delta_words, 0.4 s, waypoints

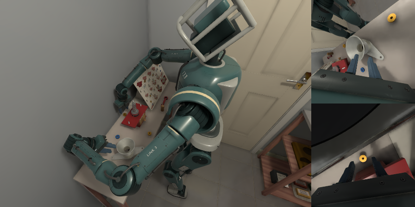R -236 775 736, -10 99 8, 64 0 77, 51. L -237 709 387, 53 79 30, -69 61 -39, 28. Base. Camera 839, 0 69 72, 100 0 0

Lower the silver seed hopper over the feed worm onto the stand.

R left 2 down 44 tipaway 0 L right 0 B500500500
